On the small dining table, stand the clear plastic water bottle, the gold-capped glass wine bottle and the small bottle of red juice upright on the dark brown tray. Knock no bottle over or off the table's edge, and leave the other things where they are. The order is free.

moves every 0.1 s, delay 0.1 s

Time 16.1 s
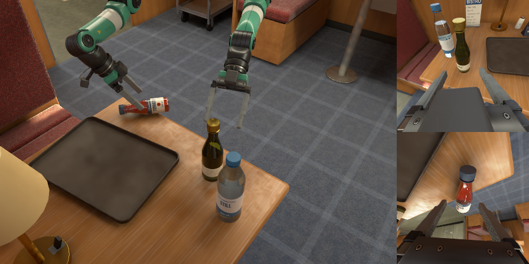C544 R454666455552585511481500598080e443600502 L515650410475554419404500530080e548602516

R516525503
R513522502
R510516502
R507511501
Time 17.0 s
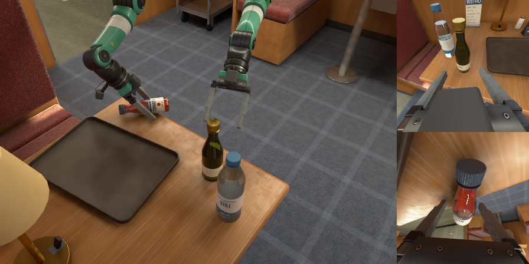C544 R461676457552585510481500598080e445600502 L515650410475554419404500530080e548602516

R500500500500500500460
R500500500500500500460
R500500499500500500460
R500500500500500500490
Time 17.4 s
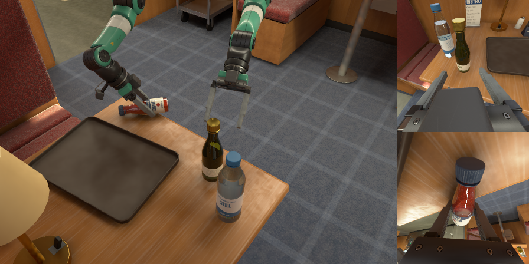C544 R461676457552585510481500598048e445600502 L515650410475554419404500530080e548602516

R500500500500500500490
R500500500500500500490
hold
hold
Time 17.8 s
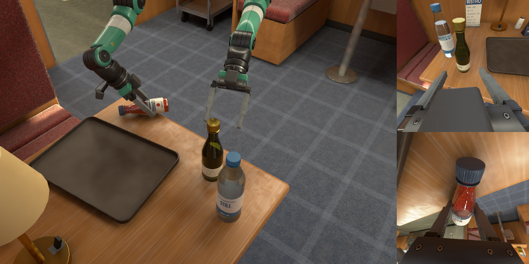C544 R461676457552585510481500598048e445600502 L515650410475554419404500530080e548602516

hold
hold
R500491500
R500482499499500500500
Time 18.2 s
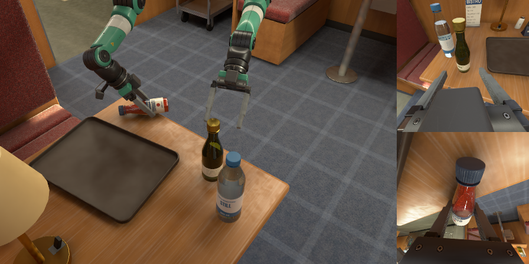C544 R461676457552585511481500598048e445600503 L515650410475554419404500530080e548602516

R499475495496499501500
R497474491493498501500
R494480484489496502500
R492487478484495503500
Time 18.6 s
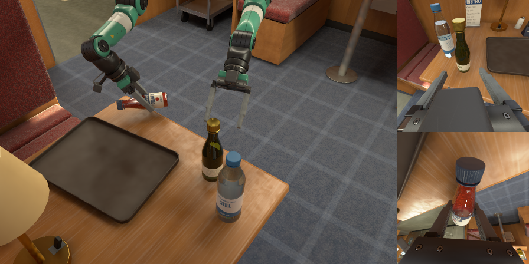C544 R460667454551586506479506598048e447603506 L515650410475554420405500530080e548602516

R491492475481494504500
R491493475481494504500
R491492475481493505500
R491492476481493505500
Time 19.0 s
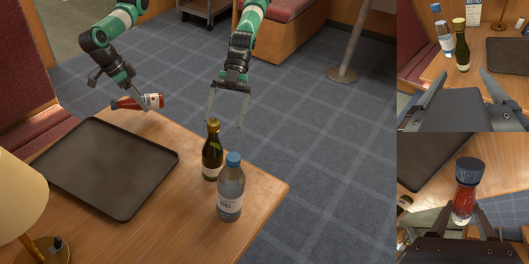C544 R457664445547588489471527592048e447604508 L515650410475554420405500530080e548602516

R491492477481493506500
R490491477481493506500
R489490478482493507500
R489490479482493507500
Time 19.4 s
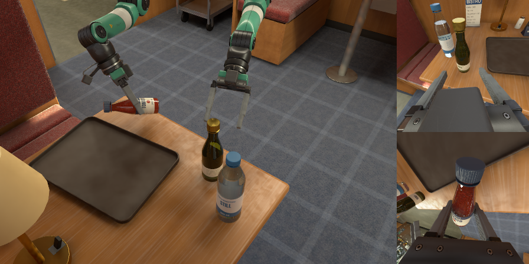C544 R454661436542586472460546579048e447605510 L515650410475554420404500530080e548602516

R489490480482493508500
R489489480482493509500
R489488481483493510500
R488489482483493510500
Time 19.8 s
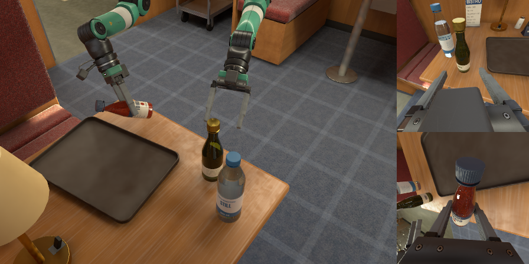C544 R449657429536582456447557563048e448606513 L515650410475554420405500530080e548602516

R488489484484493511500
R487489485484493511500
R487489485484494512500
R486490486485494513500
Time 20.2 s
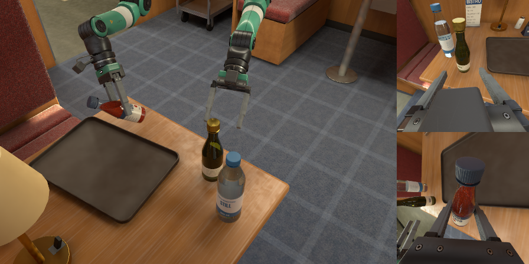C544 R445653422530576442434560544048e448607515 L515650410475554420405500530080e548602516

R486490488486494514500
R486491489486494514500
R486492491486495515500
R485493492487495515500
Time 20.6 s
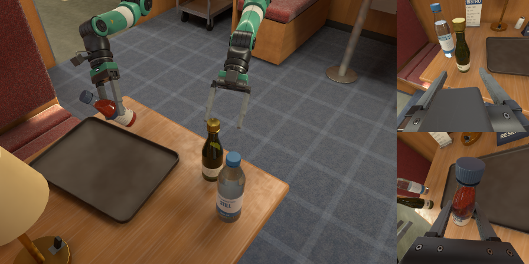C544 R440650418522568430420554528048e449608518 L515650410475554420405500530080e548602516

R484494494488495516500
R483496495489495517500
R483499497490496518500
R483500498491497518500
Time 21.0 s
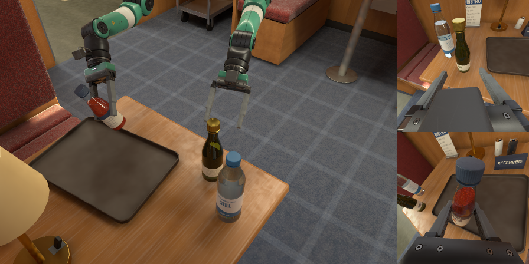C544 R434648415513560421409539515048e449609520 L515650410475554420405500530080e548602516

R482503500492497519500
R482507502494497519500
R483512505496497518500
R485515506498498516500
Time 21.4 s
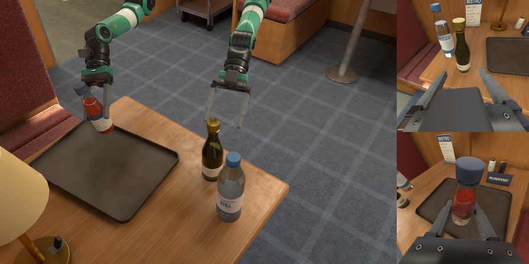C544 R427650415502554416402516508048e450610523 L515650410475554420405500530080e548602516

R488517507500499512500
R492516506501499509500
R495510504
R498504502500500502500
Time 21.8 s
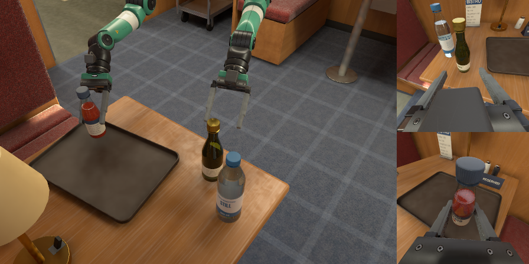C544 R423657418496553415400501506048e450610524 L515650410475554420405500530080e548602516

hold
hold
hold
hold
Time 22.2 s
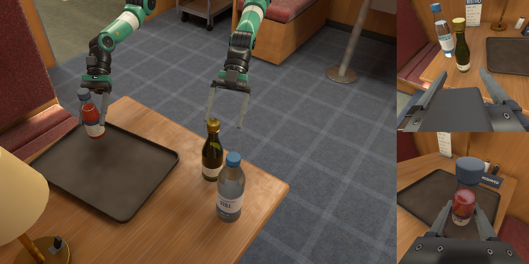C544 R423657418495553415400500506048e450610524 L515650410475554420404500530080e548602516

hold
R500499499
hold
hold
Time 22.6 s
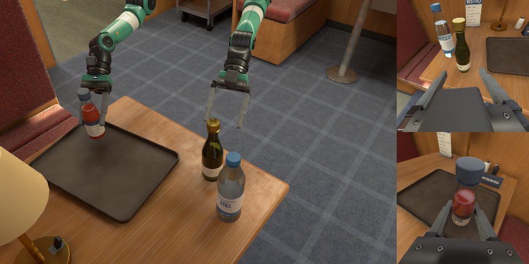C544 R423657418495553415400500506048e450610524 L515650410475554420404500530080e548602516

hold
R500507500498500500500
R500515499497500500500
R500517500
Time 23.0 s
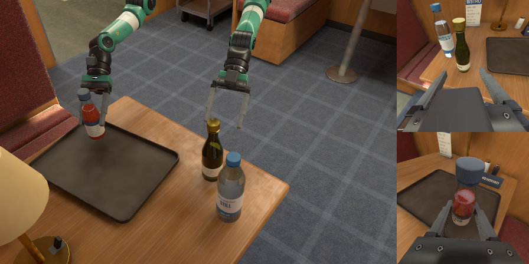C544 R423659418495552415400500506048e450610523 L515650410475554419404500530080e548602516

R499513501
R499508501
R499504500500500500532
hold
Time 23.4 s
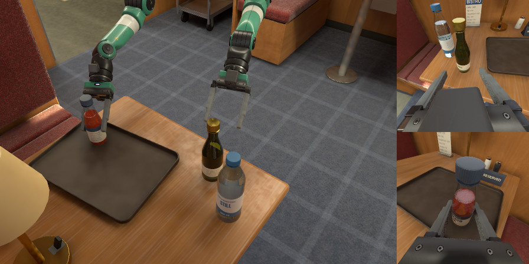C544 R422663417495551414400500506048e450609522 L516650410475554419404500530080e548602516

hold
hold
R501500500
hold
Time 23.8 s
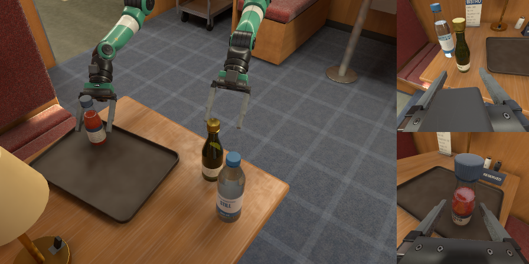C544 R422664418495551414400500506080e449609522 L515650410475554419404500530080e548602516

hold
hold
R501497509 L498503493
R501495518 L495507484
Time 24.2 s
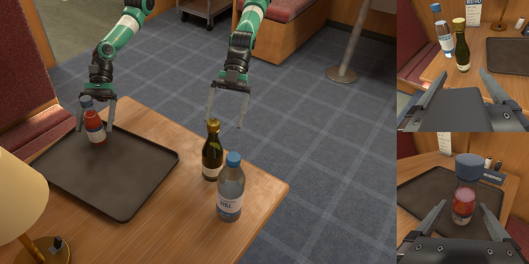C544 R423663418495551414400500506080e450610523 L515650410475554419405500530080e548603516

R502492529 L491512474
R502490536 L489516467
R503485542 L487518461
R503480544 L487519459
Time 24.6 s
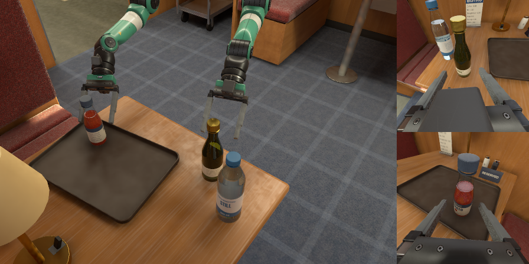C544 R423660429495551414400500506080e455612536 L512655399475554419405500530080e545608504

R503478540 L488516463
R502478534 L491513470
R502482526 L494509480
R502486519 L496506488
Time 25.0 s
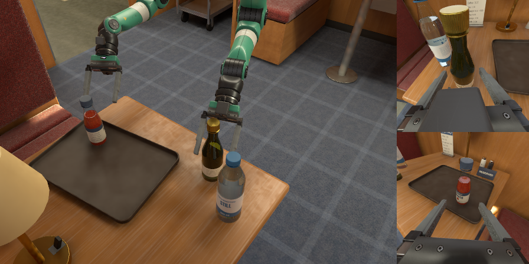C544 R424652444495551414400500506080e463612547 L508661386475554419405500530080e541611491

R501493510 L498503495
R500497504
hold
L501500500500500500460
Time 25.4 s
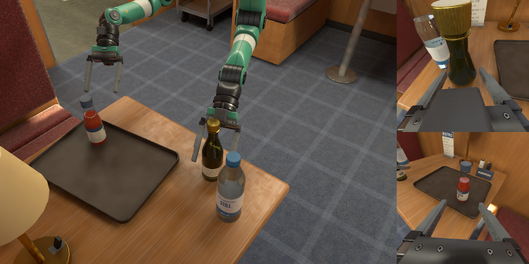C544 R424649448495551414400500506080e464612549 L507662384475554419404500530080e540612490

L501500500500500500460
L500500500500500500460
L500500500500500500460
L500500500500500500460
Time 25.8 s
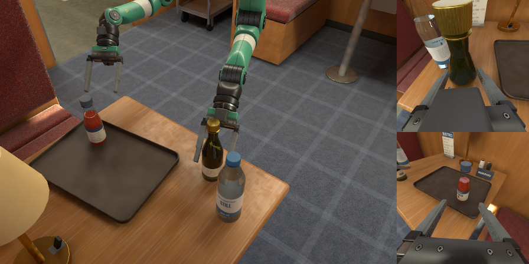C544 R424649448495551414400500506080e464612549 L507662384475554419405500530057e540612490

L500500500500500500490
L500500500500500500490
L500500500500500500490
hold
